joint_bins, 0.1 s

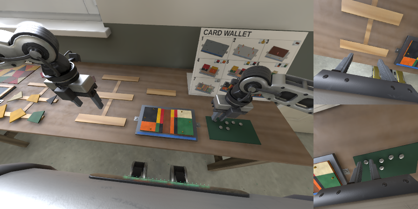R joints 66 62 -80 122 -105 87 -119, 357 -235 34, 0 0 -100, -2 -100 0, 21. L joints 110 75 -110 133 -87 87 56, 316 275 123, 0 1 -100, -3 -100 -1, 72. Torso joints 330. Base. Head 5 54. Camera 113 7 434, 59 6 -81, 10 -100 0

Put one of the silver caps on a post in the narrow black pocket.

126 128 127 127 126 126 128 49 128 128 128 128 128 128 128 167 128 128 128 128 128 128
